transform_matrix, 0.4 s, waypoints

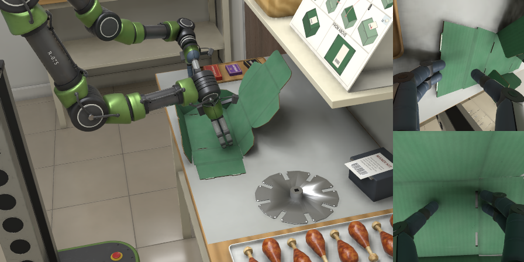R 574 -67 20, 25 -3 -97, 0 -100 3, 68, tips 0 -41 144, 12 42 147, -12 45 145. L 554 253 41, 4 -58 -81, 4 -81 58, 43, tips 0 29 146, 12 -29 147, -12 -34 148. Base. Camera 289 -1529 996, 11 84 -54, 98 -18 -7
right matrix: 0.968 -0.005 0.252 0.574 0.004 -0.999 -0.033 -0.067 0.252 0.032 -0.967 0.020; gripper: 0.068; thumb: 0.000 -0.041 0.144; index: 0.012 0.042 0.147; middle: -0.012 0.045 0.145
left matrix: 0.999 0.039 0.037 0.554 0.053 -0.811 -0.582 0.253 0.007 0.583 -0.812 0.041; gripper: 0.043; thumb: 0.000 0.029 0.146; index: 0.012 -0.029 0.147; middle: -0.012 -0.034 0.148
base: 0.000 0.000 0.000

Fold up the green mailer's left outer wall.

right matrix: 0.967 -0.001 0.256 0.572 0.012 -0.999 -0.048 -0.069 0.256 0.050 -0.966 0.004; thumb: 0.000 -0.043 0.145; index: 0.012 0.041 0.147; middle: -0.012 0.042 0.146
left matrix: 0.999 0.041 0.034 0.553 0.053 -0.807 -0.588 0.243 0.004 0.589 -0.808 0.066; gripper: 0.029; index: 0.012 -0.028 0.146; middle: -0.012 -0.022 0.146
base: 0.001 0.000 0.000
